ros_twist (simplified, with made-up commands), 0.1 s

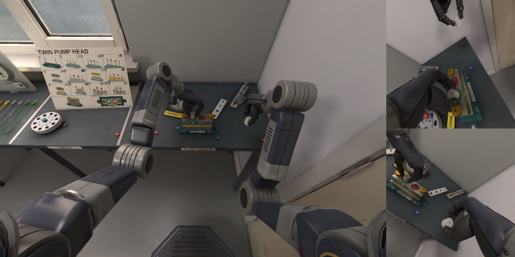R 499 -206 193, 0 0 -100, 100 1 0, 18, tips 15 29 124, 24 62 126, 7 63 125, -10 43 56, -22 41 51. L 603 2 111, -1 0 -100, -21 98 0, 19, tips 15 -30 125, 24 -63 125, 7 -63 126, -10 -42 56, -22 -42 51. Base. Head 0 52. Camera 110 0 635, 61 0 -79, 0 -100 0

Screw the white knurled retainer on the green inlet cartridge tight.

right_twist: {linear: {x: 0.000, y: 0.000, z: 0.000}, angular: {x: 0.00, y: 0.00, z: 0.00}}
right_gripper: {position: 0.003}
right_thumb: {thumb_x: 0.000, thumb_y: 0.000, thumb_z: 0.000}
right_index: {index_x: 0.000, index_y: 0.000, index_z: 0.000}
right_middle: {middle_x: 0.000, middle_y: 0.000, middle_z: 0.000}
right_ring: {ring_x: 0.000, ring_y: 0.000, ring_z: 0.000}
right_little: {little_x: 0.000, little_y: 0.000, little_z: 0.000}
left_twist: {linear: {x: 0.000, y: 0.000, z: 0.000}, angular: {x: 0.00, y: 0.00, z: 1.40}}
left_gripper: {position: 0.021}
left_thumb: {thumb_x: 0.001, thumb_y: 0.014, thumb_z: 0.001}
left_index: {index_x: 0.000, index_y: -0.013, index_z: 0.000}
left_middle: {middle_x: 0.000, middle_y: -0.012, middle_z: 0.000}
left_ring: {ring_x: 0.000, ring_y: 0.000, ring_z: 0.000}
left_little: {little_x: 0.000, little_y: 0.000, little_z: 0.000}
cmd_vel: {linear: {x: 0.000, y: 0.000}, angular: {z: 0.00}}
head: {pan: 0.00, tilt: 0.00}
